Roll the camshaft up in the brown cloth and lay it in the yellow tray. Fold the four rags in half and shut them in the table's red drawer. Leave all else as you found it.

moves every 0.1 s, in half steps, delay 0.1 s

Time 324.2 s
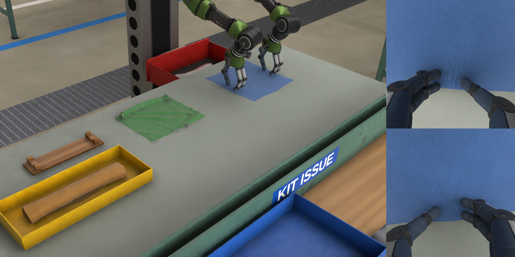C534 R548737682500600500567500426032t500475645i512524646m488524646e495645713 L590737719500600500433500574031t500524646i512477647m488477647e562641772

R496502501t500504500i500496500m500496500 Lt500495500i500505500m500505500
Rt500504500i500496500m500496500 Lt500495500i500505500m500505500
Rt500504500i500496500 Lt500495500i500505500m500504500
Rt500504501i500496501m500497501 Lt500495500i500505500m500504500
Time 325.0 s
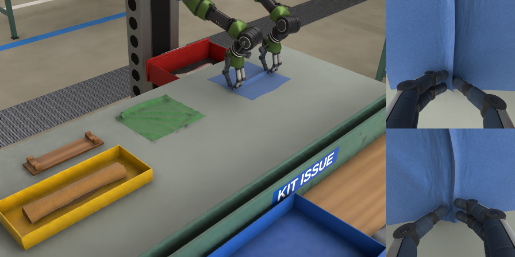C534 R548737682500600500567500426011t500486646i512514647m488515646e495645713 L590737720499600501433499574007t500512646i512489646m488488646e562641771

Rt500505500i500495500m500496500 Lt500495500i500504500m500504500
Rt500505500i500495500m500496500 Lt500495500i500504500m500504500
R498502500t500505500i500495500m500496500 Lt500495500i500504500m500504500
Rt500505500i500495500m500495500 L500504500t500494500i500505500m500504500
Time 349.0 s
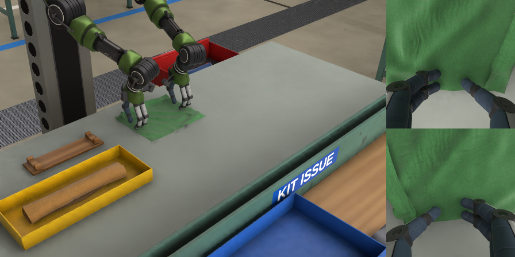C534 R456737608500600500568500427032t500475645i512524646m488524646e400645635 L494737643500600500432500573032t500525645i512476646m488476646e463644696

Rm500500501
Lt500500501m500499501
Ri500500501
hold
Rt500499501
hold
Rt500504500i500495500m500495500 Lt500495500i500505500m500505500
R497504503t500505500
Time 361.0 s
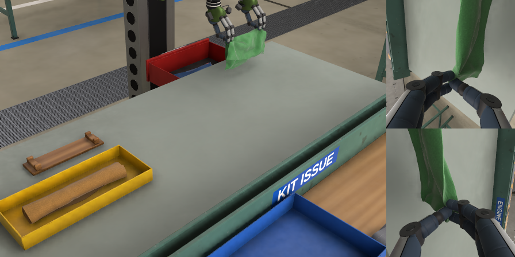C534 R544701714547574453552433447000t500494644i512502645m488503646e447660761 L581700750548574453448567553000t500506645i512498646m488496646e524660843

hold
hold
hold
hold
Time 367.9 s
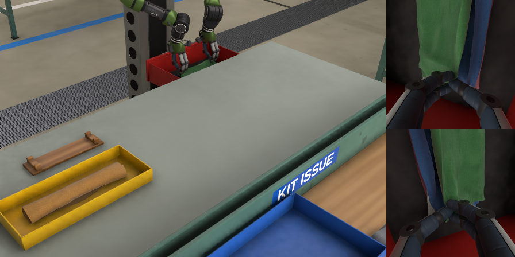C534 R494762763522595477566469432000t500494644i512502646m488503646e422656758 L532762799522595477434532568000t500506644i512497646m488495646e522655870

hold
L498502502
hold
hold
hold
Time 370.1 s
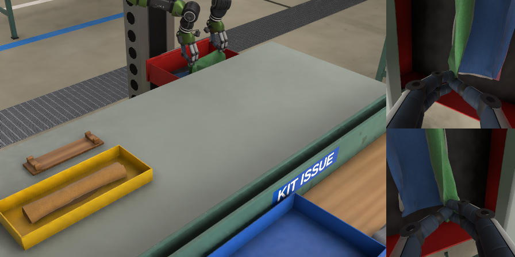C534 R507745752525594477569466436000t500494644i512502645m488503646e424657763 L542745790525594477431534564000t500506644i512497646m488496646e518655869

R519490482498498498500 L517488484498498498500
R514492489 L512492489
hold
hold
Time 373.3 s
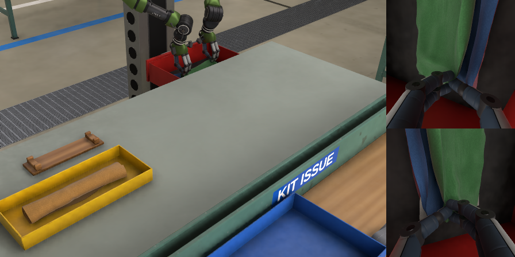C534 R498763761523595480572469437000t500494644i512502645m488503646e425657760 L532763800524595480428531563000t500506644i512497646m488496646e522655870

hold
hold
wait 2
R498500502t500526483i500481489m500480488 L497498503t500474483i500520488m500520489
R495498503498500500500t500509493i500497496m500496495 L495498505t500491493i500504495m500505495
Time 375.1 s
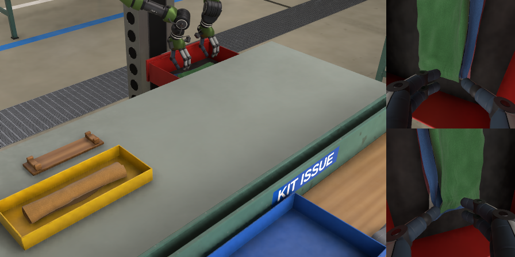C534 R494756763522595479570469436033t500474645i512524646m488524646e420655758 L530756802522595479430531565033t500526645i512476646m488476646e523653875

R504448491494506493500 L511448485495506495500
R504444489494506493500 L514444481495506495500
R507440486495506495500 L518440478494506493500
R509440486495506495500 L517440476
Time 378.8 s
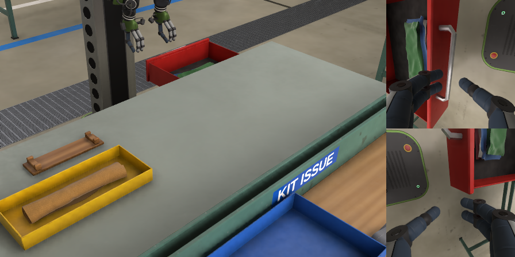C534 R440740777526593473565463433033t500474645i512524646m488524646e356653774 L477743814535587465440550563025t500522645i512480646m488480646e469650900

L502522510470502474500t500496500i500505500m500504500
L502522508475502477500t500496500i500505500m500504500
L501522504477500480500t500496500i500505500m500504500
L501522504480500482500t500496500i500505500m500504500
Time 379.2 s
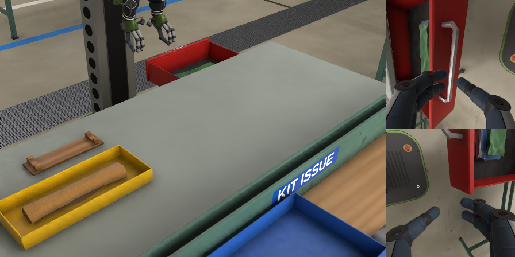C534 R440740777526593473565463434033t500474645i512524646m488524646e356653774 L478747815547574452449568554015t500517645i512486647m488485646e484647902

L500522502482500483500t500496500m500504500
L502520502482500483500t500499500i500501500m500501500
L502520500482500483500t500493497i500506498m500506498
L504520499482500483500t500498500i500501500m500502500
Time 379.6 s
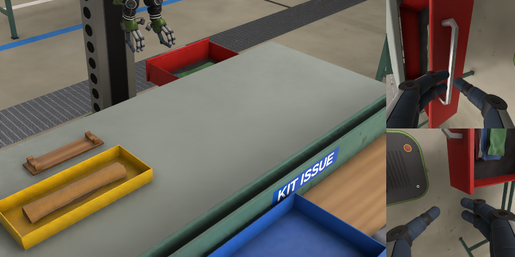C534 R440740777526593473565463434033t500474645i512524646m488524646e356653774 L478750816554563444457578546007t500513645i512489647m488488646e496648894

L504518499483500485500t500495498i500504498m500504498
L504512499t500489495i500509496m500508496
Lt500500501i500501500m500501500
L500502500498500498500t500497499i500503499m500503500
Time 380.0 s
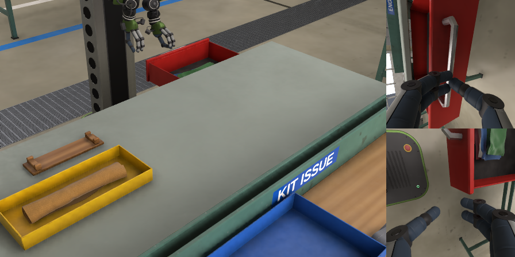C534 R440740777526593473565463433033t500474645i512524646m488524646e356653774 L479753815558554439463584539000t500505642i512496644m488494644e501650885

Lt500497499m500503500
Lt500505502i500495502m500496502
Lt500506503
L500504500
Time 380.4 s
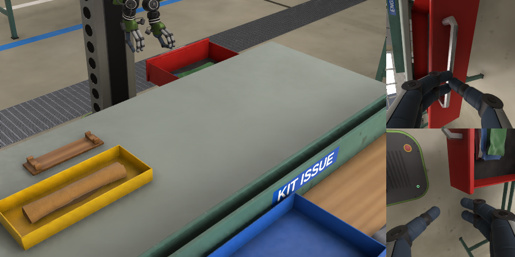C534 R440740777526593473565463434033t500474645i512524646m488524646e356653774 L479753815558553439463585538000t500507644i512493645m488493645e502650884

L500512500
L502518500
L502520500
L503514497
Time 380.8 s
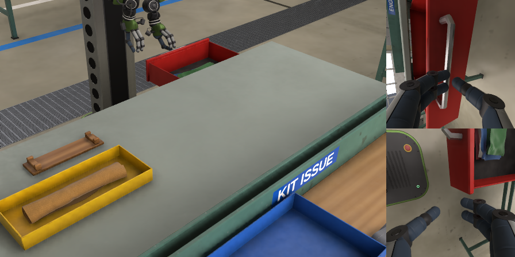C534 R440740777526593473565463433033t500474645i512524646m488524646e356653774 L479755815559553439463585538004t500511645i512490646m488490646e501651884

L505508495
L506502490500500498500
L508500490
L512500487
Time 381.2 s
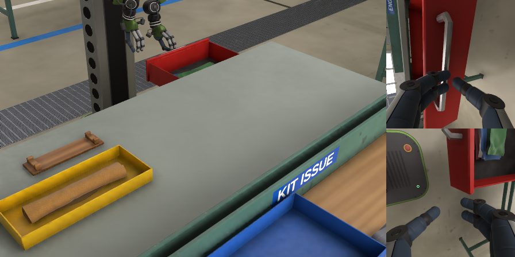C534 R440740777526593473565463434033t500474645i512524646m488524646e356653774 L480756814559553439463585538003t500511645i512492646m488491646e499651884

L515502483
L520502477500502498500i500497502
L525502472i500496502m500497502
L530502467497500497500m500496502
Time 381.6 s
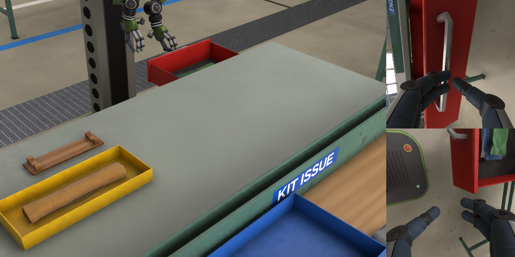C534 R440740777526593473565462434033t500474645i512524646m488524646e356653774 L483756812559552438464585538002t500511645i512492646m488492645e495651887

L533500464
L538500459495500497500i500495502m500496502
L541500454m500495502
L546500449495500497500i500494502
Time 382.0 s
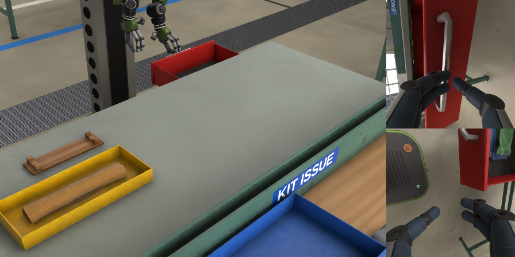C534 R440740777526593473565462434033t500474645i512524646m488524646e356653774 L488756806560550437465586537002t500511645i512492646m488492646e485652891

L550500446495500495500
L551500444m500494502
L553498442495500495500i500493503m500494503
L555498441495500495500
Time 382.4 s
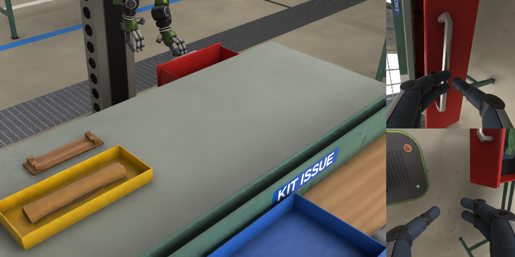C534 R440740777526593473565462434033t500474645i512524646m488524646e356653774 L494756800561548436467588535002t500511645i512492646m488492646e473654890

L556498439495500495500i500493503m500493503
L556498439495500495500i500493503
L556498439495500495500i500492503
L556498439495500495500m500492503
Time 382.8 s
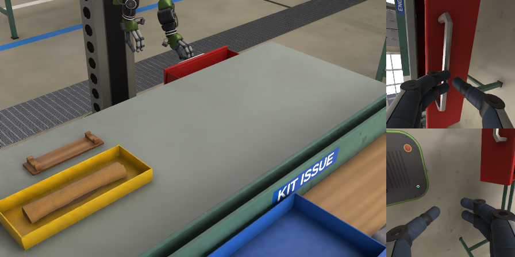C534 R440740777526593473565462434033t500474645i512524646m488524646e356653774 L504756790562544435470590533003t500511645i512491646m488492646e466656883

L556496439495500495500
L556496439495500495500
L556496439495500495500i500492502m500492502
L554496439495500495500
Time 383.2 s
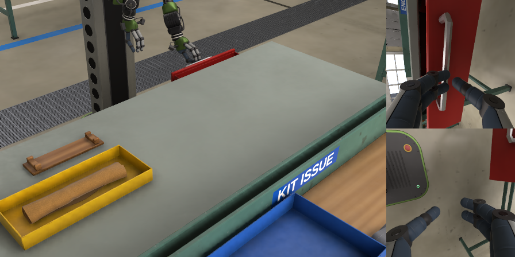C534 R440740777526593473565462434033t500474645i512524646m488524646e356653774 L513756781563541434472591530003t500511645i512491647m488491647e464658874

L553496442495500495500m500492502
L550498446495498497500i500497501
L543500454495500497500i500503499m500502500
L542498456i500505498m500506498
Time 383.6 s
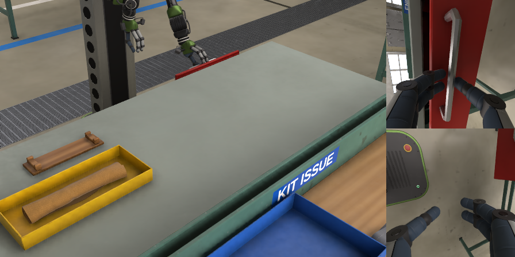C534 R440741777526593473565463433033t500474645i512524646m488524646e356653774 L521756771564538433474593528013t500513646i512484648m488483649e466660864

L535500464497500497500t500498499i500505498m500506498
L533498464i500503500m500503500
L532500467498500498500
L528500469498500498500m500499501
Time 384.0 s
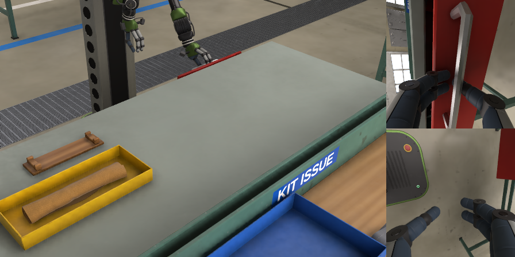C534 R440740777526593473565462434033t500474645i512524646m488524646e356653774 L527756766565535432476594526003t500511645i512491646m488492646e469660857

L525500474
L520500477i500498501m500497501
L515500483500500498500
L510498488i500497501m500496501
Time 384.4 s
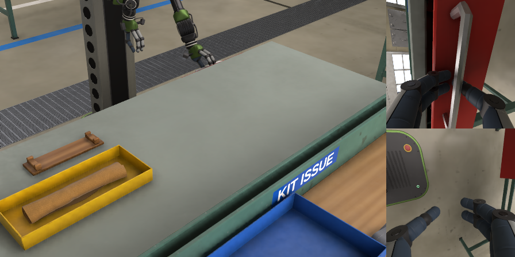C534 R440740777526593473565463433033t500474645i512524646m488524646e356653774 L530756762565534432477594525002t500511645i512492646m488492646e472660852

L507498492
Li500496502
Lm500495502
Li500495502
Lm500495502
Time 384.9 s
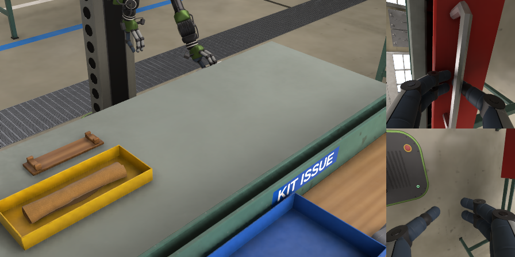C534 R440740777526593473565463433033t500474645i512524646m488524646e356653774 L531756761565534432477594525002t500511645i512492646m488492646e472660850

L502500498i500494502m500494502
R500508500e500510500 L502508498e502508498
R500522500e500522500 L502520498i500494502e502522498
R500530500e500532500 L502528498m500495502e500532500
R500528500e500528500 L502526498m500497502e500528500
hold
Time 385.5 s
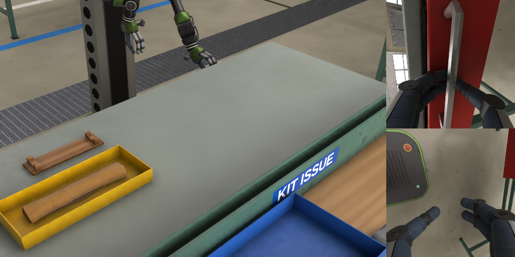C534 R440743777526593473565463434033t500474645i512524646m488524646e356655774 L531759761565534432477594525006t500511645i512488647m488488647e473663850

Lm500499501
Li500499501
Li500500501m500500501
Li500501500
hold
Li500501500m500501500
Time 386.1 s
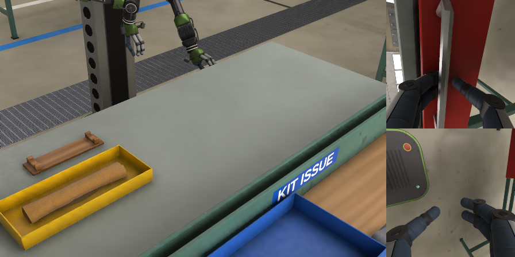C534 R440745777526593473565463433033t500474645i512524646m488524646e356657774 L531760761565534432477594525006t500511645i512488647m488489648e473665850

L503500495i500501500
L507500492
L510500490m500499500
L512500487
L512500487i500499500m500498500
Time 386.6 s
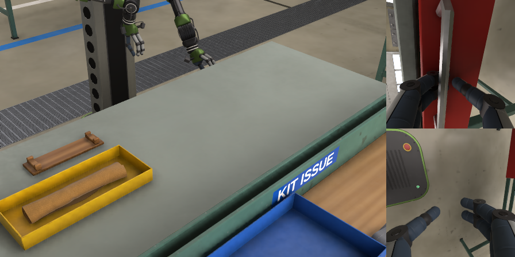C534 R440745777526593473565463434033t500474645i512524646m488524646e356657774 L532760760565534432477594525004t500511645i512490647m488491647e473665849

L512500487
L512500487
L514500487
L514500487m500497501
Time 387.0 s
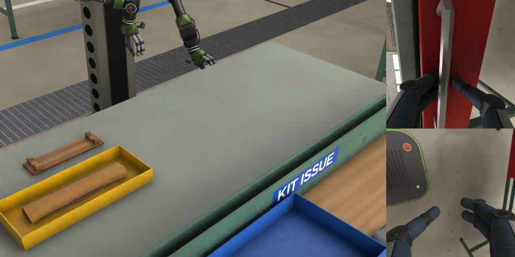C534 R440745777526593473565463433033t500474645i512524646m488524646e356657774 L534761758565534432477594525003t500511645i512491646m488491646e474664847

L514500487i500498501
L512500487i500497501
L512500487
L512500487m500497502
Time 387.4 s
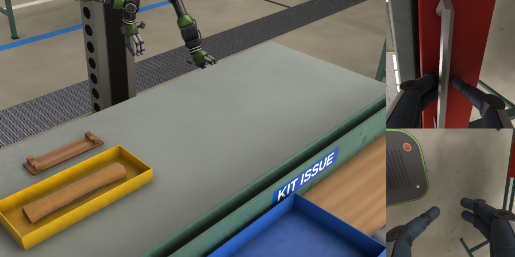C534 R440745776526593473565463433033t500474645i512524646m488524646e356657774 L535761757565534432477594525003t500511645i512491646m488491646e476664844

L513498485i500497502m500497502
L513498485
L512500487
L512500487
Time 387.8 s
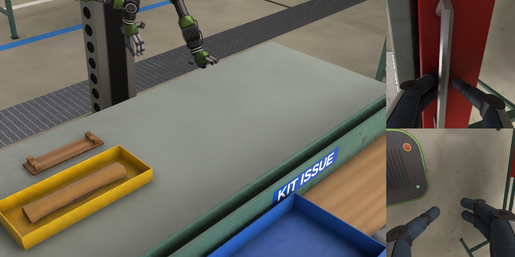C534 R440745777526593473565463433033t500474645i512524646m488524646e356657774 L537761755565534432477594525003t500511645i512491646m488491646e477663842

L512498487i500497501
L512498487m500497501
L512498487
L513498485
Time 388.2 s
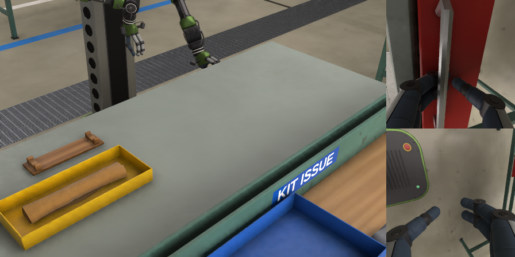C534 R440745777526593473565463433033t500474645i512524646m488524646e356657774 L539761753565534432477594525004t500511645i512490647m488490647e479663839

L513498485
L513498485m500496502
L512498487i500496502
L512498487
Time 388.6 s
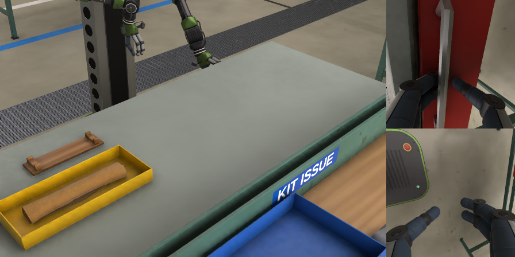C534 R440745776526593473565463433033t500474645i512524646m488524646e356657774 L541761751565534432477594525004t500511645i512490646m488490646e480662836

L510500490i500498500
L513500485
L517500482i500497501
L518500480i500497502
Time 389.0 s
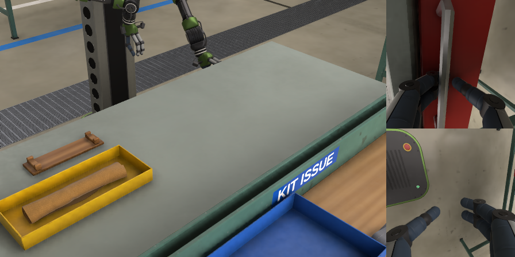C534 R440745777526593473565462434033t500474645i512524646m488524646e356657774 L542761750565534432477594525003t500511645i512490646m488491646e482661834

L500500500m500494503
hold
Li500493504m500491504
Lm500492503
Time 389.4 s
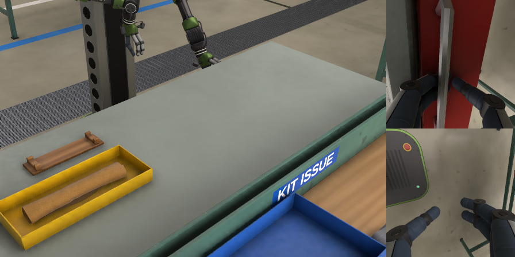C534 R440745777526593473565462434033t500474645i512524646m488524646e356657774 L542761750565534432477594525002t500511645i512492646m488492646e482661834

Li500494503
hold
L502496498t500506500i500488502m500486502
L496492501t500514500i500477501m500476501
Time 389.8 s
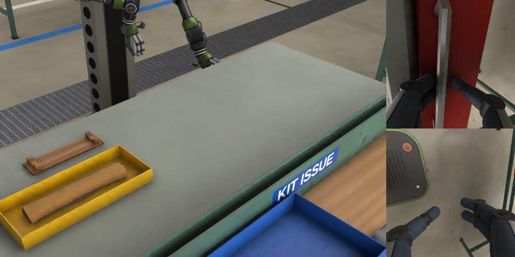C534 R440745776526593473565463433033t500474645i512524646m488524646e356657774 L541761750565534432477594525004t500511645i512491647m488490647e481661834

L493490504t500516500i500472500m500471500
L493488504498500500500i500473500m500473500
L497488503i500479499m500478499
L500486498
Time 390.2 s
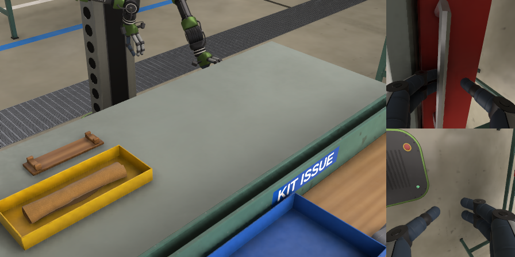C534 R440745776526593473565463433033t500474645i512524646m488524646e356657774 L540761752565534432477594526037t500526645i512472647m488472646e480662837

L499482496m500487500
L501484494i500492500m500491501
L503484493i500494501m500493501
Li500495502m500494502
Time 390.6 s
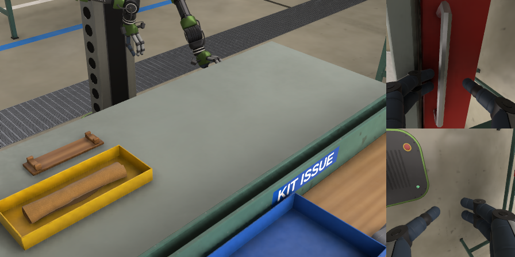C534 R440745777526593473565463433033t500474645i512524646m488524646e356657774 L539760753565534432477594525045t500528645i512466645m488466645e478663840

Li500496502m500495502
Li500496502m500495502
L502492491i500497502m500495502
Lm500496502
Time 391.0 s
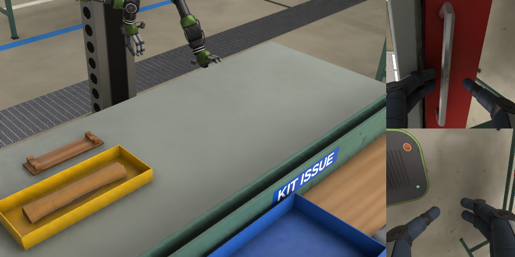C534 R440745776526593473565463433033t500474645i512524646m488524646e356657774 L539759753565534432477594525042t500528645i512469646m488469647e478663841

Li500497501
Li500498501m500496501
L501492496m500497501
L496486501i500499500m500497500
L489482506m500497500
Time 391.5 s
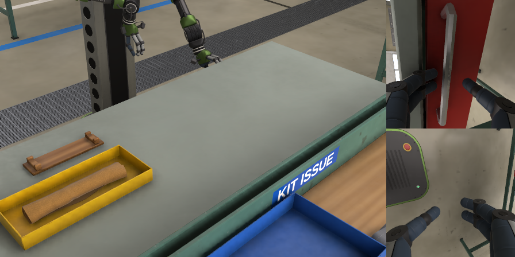C534 R440745777526593473565463434033t500474645i512524646m488524646e356657774 L539758753565533432477594524040t500528645i512471647m488471648e478663841

L484480512i500498500m500497500
L479480519
L475482526i500499500m500498500
L470484533i500502499m500501499
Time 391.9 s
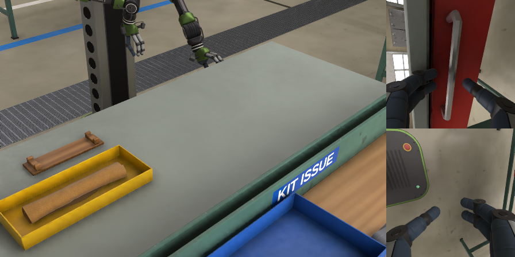C534 R440745776526593473565463433033t500474645i512524646m488524646e356657774 L537755754565534432477594524041t500528645i512470647m488469648e475664846

L467484536i500503499m500503499
L467484536m500503499
L465484536502500502500
L465482536503500503500
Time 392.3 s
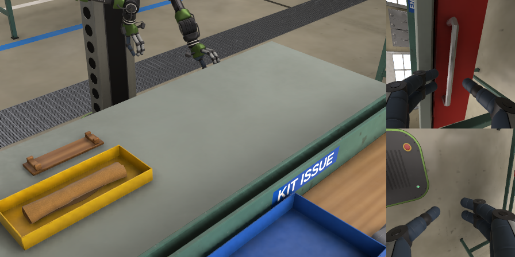C534 R440745776526593473565463433033t500474645i512524646m488524646e356657774 L532753760565534432477594525039t500528645i512472646m488472646e471665854

L465482536505500505500m500501500
L465482536505500505500
L463482537
L461484539505498503500
